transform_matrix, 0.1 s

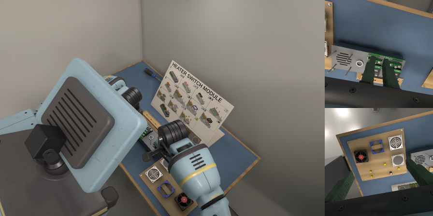R 407 -146 238, 0 0 -100, 0 100 0, 110. L 444 137 126, 0 0 -100, 1 100 0, 16. Base. Camera 146 -379 973, 44 48 -76, 77 -64 4
right matrix: -1.000 0.000 0.000 0.407 0.000 1.000 0.000 -0.146 0.000 0.000 -1.000 0.238; gripper: 0.110
left matrix: -1.000 0.008 0.000 0.444 0.008 1.000 -0.004 0.137 0.000 -0.004 -1.000 0.126; gripper: 0.016
base: 0.000 0.000 0.000

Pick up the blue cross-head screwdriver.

left matrix: -1.000 0.008 -0.001 0.444 0.008 1.000 -0.004 0.137 0.000 -0.004 -1.000 0.126
base: 0.001 0.002 -0.001
